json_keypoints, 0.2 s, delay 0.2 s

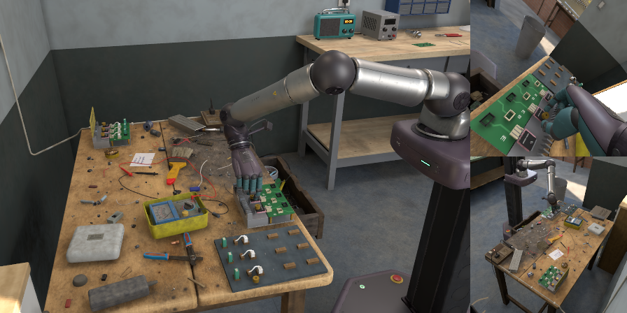R 555 -121 59, 0 0 -100, -11 99 0, 9, tips 12 30 124, 19 63 125, 7 45 70, -10 41 62, -22 41 55. Base. Camera 860 867 714, -22 -86 -46, -97 25 -1
{"arm": {"points": [555.5, -121.1, 178.8, 556.6, -135.0, 58.8, 553.5, -106.7, 58.8], "thumb": [12.5, 30.5, 123.8], "index": [18.7, 62.6, 125.4], "middle": [6.7, 45.4, 69.7], "ring": [-9.8, 41.2, 62.1], "little": [-21.8, 40.7, 55.5]}, "base": [0.0, 0.0, 0.000]}

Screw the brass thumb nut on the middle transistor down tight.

{"arm": {"points": [555.4, -120.8, 179.1, 556.1, -130.4, 59.1, 553.9, -110.6, 59.1], "thumb": [8.5, 43.6, 122.9], "index": [23.7, 50.3, 123.7], "middle": [6.7, 45.3, 69.7], "ring": [-9.8, 41.2, 61.3], "little": [-21.6, 40.7, 55.6]}}
